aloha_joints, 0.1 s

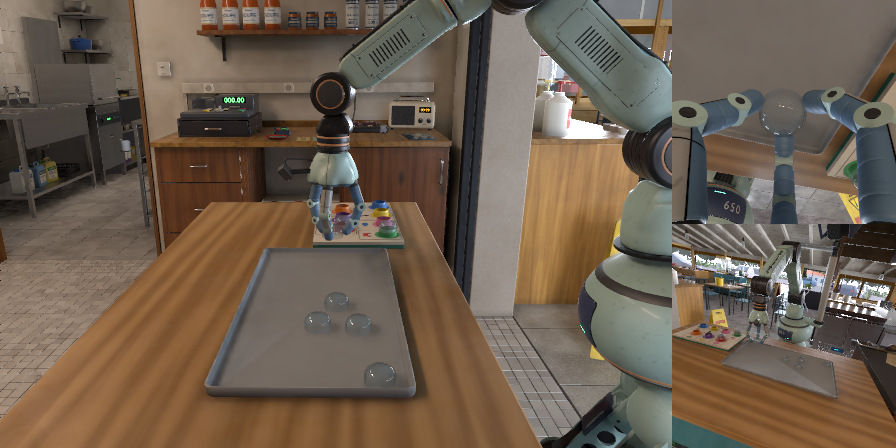R joints -13 32 88 -2 52 96, 531 125 89, 1 1 -100, 13 -99 -1, 37, tips 0 -28 146, 22 13 146, -22 13 146. Torso joints 287. Base. Camera 177 991 389, 36 -89 -30, -93 -37 -1
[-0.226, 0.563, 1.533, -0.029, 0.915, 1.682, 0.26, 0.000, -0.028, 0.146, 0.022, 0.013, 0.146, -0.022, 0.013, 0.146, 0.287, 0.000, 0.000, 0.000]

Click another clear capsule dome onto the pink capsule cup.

[-0.122, 0.530, 1.589, -0.019, 0.892, 1.573, 0.16, 0.000, -0.024, 0.145, 0.018, 0.010, 0.144, -0.018, 0.011, 0.144, 0.287, 0.000, 0.000, 0.000]
